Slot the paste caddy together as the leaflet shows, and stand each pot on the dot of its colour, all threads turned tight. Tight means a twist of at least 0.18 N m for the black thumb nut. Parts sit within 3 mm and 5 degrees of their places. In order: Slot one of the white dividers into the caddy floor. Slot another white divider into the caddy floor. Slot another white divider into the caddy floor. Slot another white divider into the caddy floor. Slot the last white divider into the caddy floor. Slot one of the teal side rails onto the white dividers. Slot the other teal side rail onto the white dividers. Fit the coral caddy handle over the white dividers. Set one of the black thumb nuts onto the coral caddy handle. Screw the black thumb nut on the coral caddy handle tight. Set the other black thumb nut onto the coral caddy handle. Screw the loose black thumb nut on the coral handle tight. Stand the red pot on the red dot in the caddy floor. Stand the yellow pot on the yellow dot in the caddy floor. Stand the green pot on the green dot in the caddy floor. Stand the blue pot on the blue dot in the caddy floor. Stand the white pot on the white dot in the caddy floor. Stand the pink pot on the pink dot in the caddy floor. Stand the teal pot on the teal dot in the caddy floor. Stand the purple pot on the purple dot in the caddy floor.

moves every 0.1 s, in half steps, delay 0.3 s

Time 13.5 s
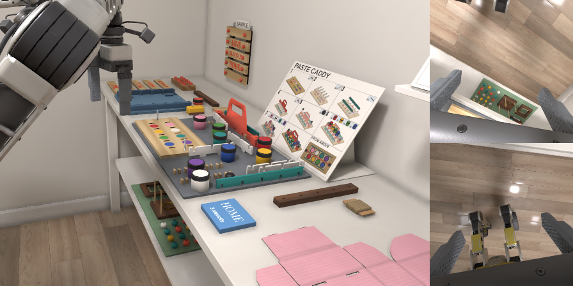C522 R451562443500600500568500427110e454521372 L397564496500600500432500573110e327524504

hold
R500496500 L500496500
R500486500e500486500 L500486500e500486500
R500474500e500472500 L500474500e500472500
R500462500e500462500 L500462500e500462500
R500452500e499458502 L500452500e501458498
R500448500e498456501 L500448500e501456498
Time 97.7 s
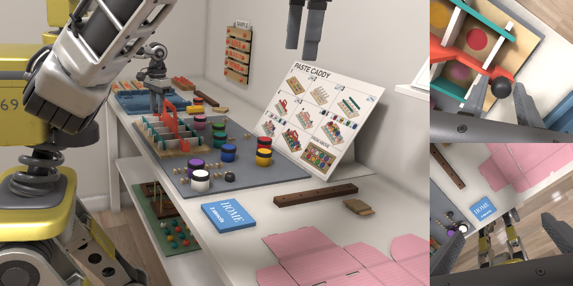C522 R538525413500600500503500400110e493488359 L455611594500600500432500573034e391547562

L500500500500416500500e502504501
L500498500500396500500
L500500500500392500500e497506497
L500500500500392500500
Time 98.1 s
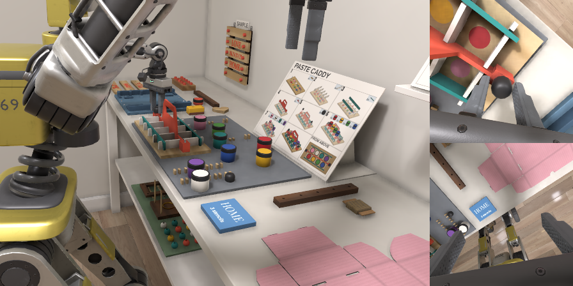C522 R538525413500600500503500400110e493488359 L455611594500600500422500563034e392547562

L500500500500392500500
L500500500500392500500e500504500
L500500500500392500500
L500500500500392500500
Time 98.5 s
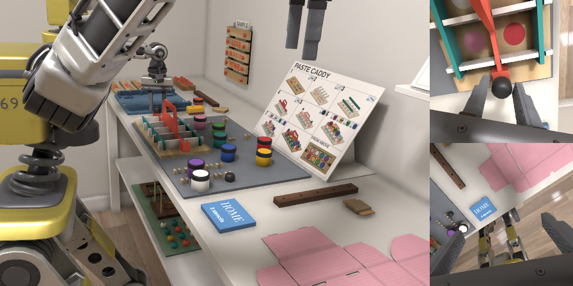C522 R538525413500600500503500400110e493487359 L455611594500600500401500490034e392548562

L500500500500392500500e500502500
L500500500500392500500
L500500500500390500500e497508497
L500500500500392500500
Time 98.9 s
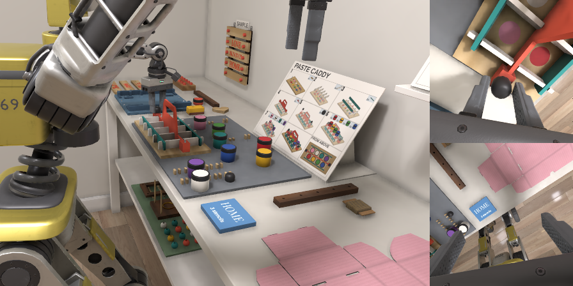C522 R538525413500600500503500400110e493488359 L455611594500600500439500421034e392548562

L500500500500392500500
L500500500500392500500e500502500
L500500500500392500500
L500500500500392500500e502504501
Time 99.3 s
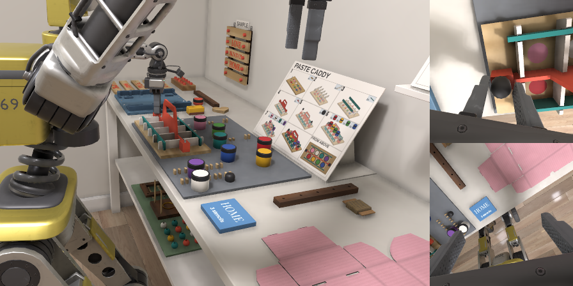C522 R538525413500600500503500400110e493488359 L455610594500600500515500401034e391549562

L500500500500392500500
L500500500500392500500e502504501
L500500500500392500500
L500500500500392500500e502504501
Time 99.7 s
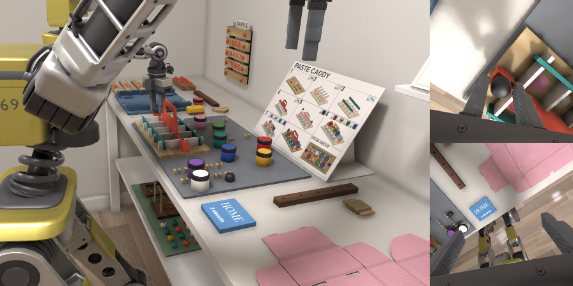C522 R538525413500600500503500400110e493488359 L455611594500600500582500443034e391549562

L500500500500392500500
L500500500500392500500e499508498
L500498500499392502500
L500498500500392500500
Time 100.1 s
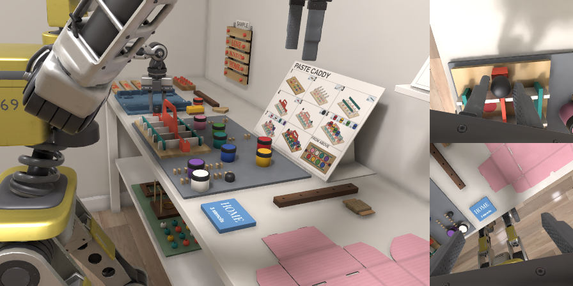C522 R538525413500600500503500400110e493488359 L455611594500600500598500519034e391550561

L500500500500392500500e502506501
L498502499500392500500
L500500500500398500500
L500498500500436500500
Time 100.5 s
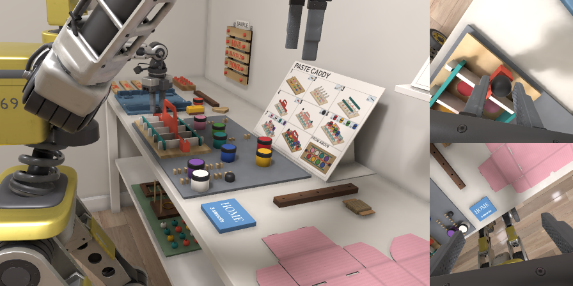C522 R538525413500600500503500400110e493487359 L455610595500600500554500584034e391550561

hold
L500502500500496500500
L500502500500500500466
L500500500e502506501
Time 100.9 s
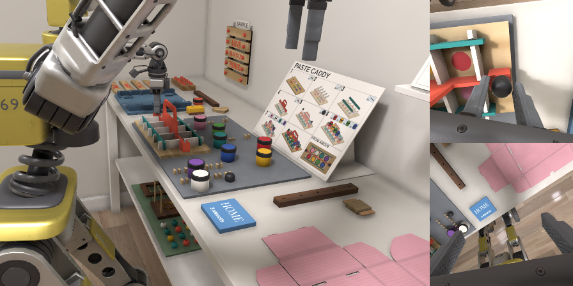C522 R538525413500600500503500400110e493488359 L455610594500600500489500599034e391551561

Le502506501
hold
L500500500500508500500
L500500500500544500500
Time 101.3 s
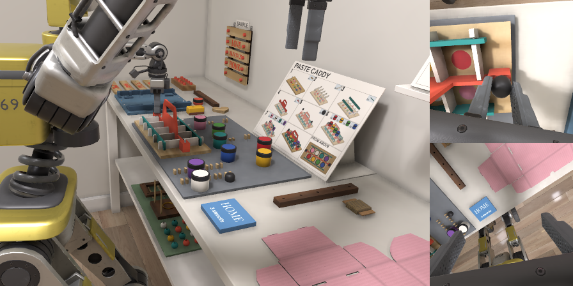C522 R538525413500600500503500400110e493488359 L455610594500600500488500599027e391551561

L500500500500584500500e500498500
L500500500500604500500
L500500500500608500500e500500500
L500500500500608500500
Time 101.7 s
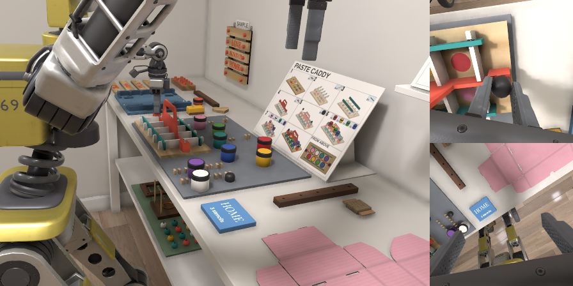C522 R538525413500600500503500400110e493488359 L455610594500600500501500600027e391551561

L500500500500608500500
L500500500500610500500e500498500
L500500500500608500500
L500500500500608500500e502502501
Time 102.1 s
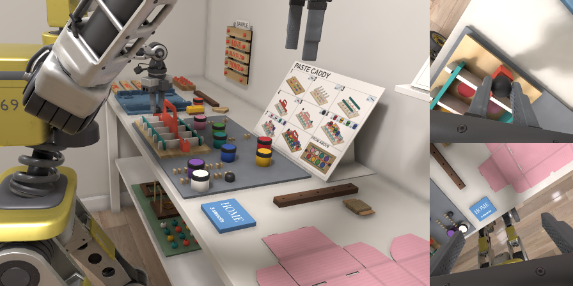C522 R538525413500600500503500400110e493488359 L455611594500600500565500576027e391550561

L500500500500608500500
L500500500500608500500
L500500500500608500500e500500500
L500500500500608500500
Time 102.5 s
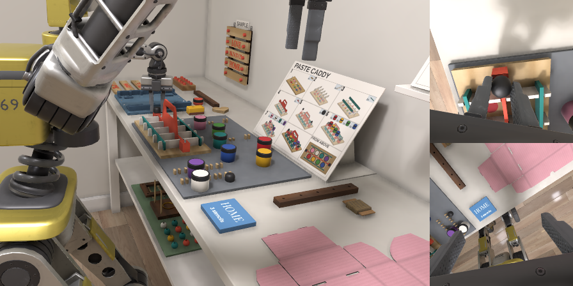C522 R538525413500600500503500400110e493488359 L455611594500600500600500506027e391550561

L500500500500608500500
L500500500500610500500e500500500
L500500500500610500500
L500500500500608500500
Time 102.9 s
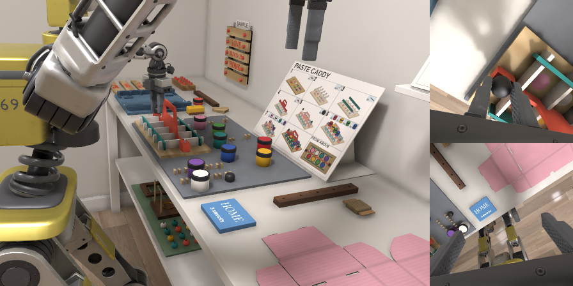C522 R538525413500600500503500400110e493488359 L455611594500600500573500432027e391549561

L500500500500608500500e500498500
L500500500500608500500
L500500500500608500500
L500500500500608500500e500500500
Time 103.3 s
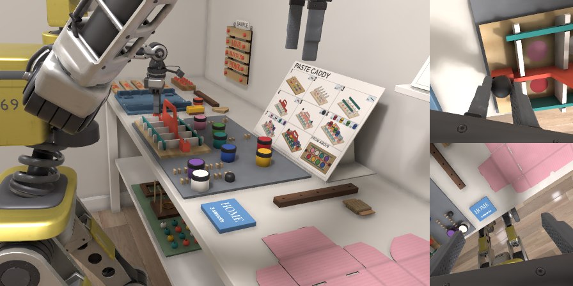C522 R538525413500600500503500400110e493488359 L455611594500600500491500400027e391548562

L500500500500608500500
L500500500500608500500
L500502500500608500500e500500500
L500502500500608500500
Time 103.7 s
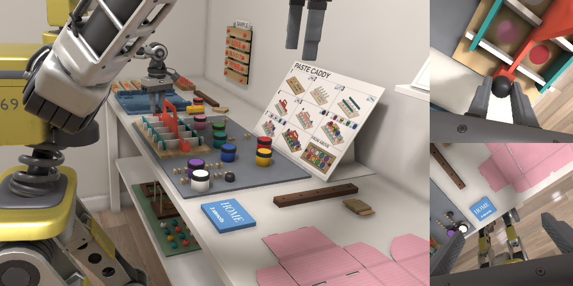C522 R538525413500600500503500400110e493488359 L455611595500600500422500437027e391548562

L500502500500608500500
L500502500500610500500e502502501
L500502500500602500500
L500502500500564500500
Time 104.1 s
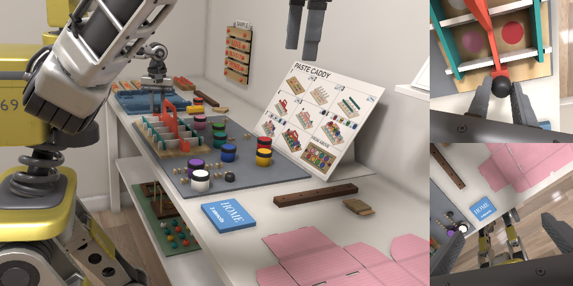C522 R538525413500600500503500400110e493488359 L455611595500600500401500513027e392548562

hold
hold
hold
L500502500500500500510
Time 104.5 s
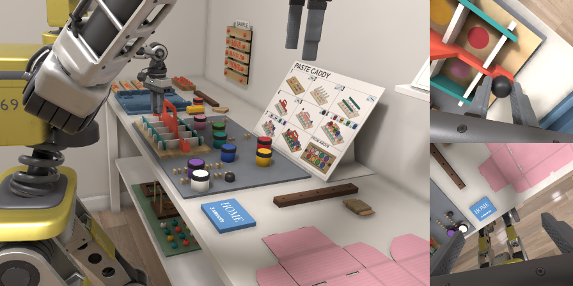C522 R538525413500600500503500400110e493488359 L455611595500600500431500572027e391547562

L500502500500500500507
hold
hold
L500498500500474500500
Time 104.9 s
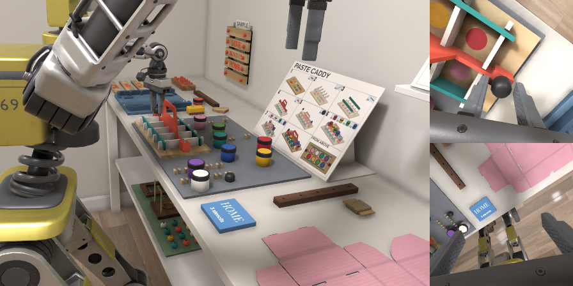C522 R538525413500600500503500400110e493488359 L455611595500600500432500574036e391547562

L500498500500432500500
L500500500500402500500e502504501
L500500500500394500500
L500500500500392500500e500504500
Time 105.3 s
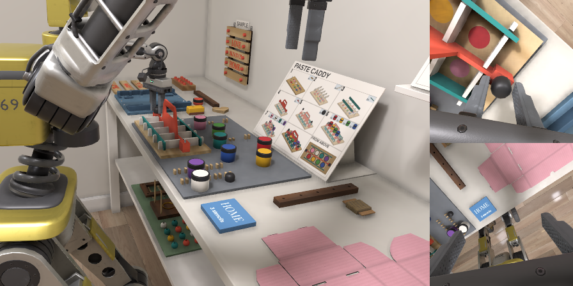C522 R538525413500600500503500400110e493488359 L455611595500600500422500563034e391547562

L500500500500392500500
L500500500500392500500e497506497
L500500500500392500500
L500500500500392500500
